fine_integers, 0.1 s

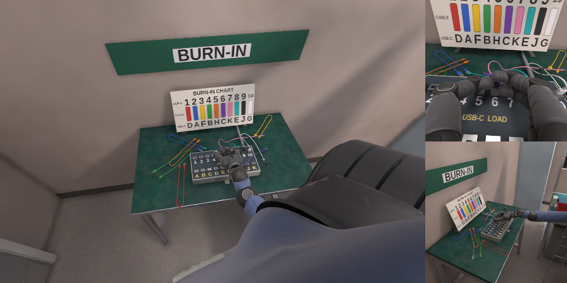R 608 -481 94, 82 -37 -44, -42 -91 -2, 0, tips 0 -15 159, 15 0 158, -15 15 161. Base. Head -35 50. Camera 115 -49 952, 53 -37 -77, -57 -82 0
60845,-48086,9408,24343,-5562,15348,0,0,-1478,15913,1517,40,15826,-1517,1483,16091,0,0,0,-6096,8740

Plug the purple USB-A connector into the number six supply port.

60784,-47997,9157,24498,-5551,15316,0,0,-621,15389,1517,-253,15616,-1517,556,15636,6,2,5,-6075,8730
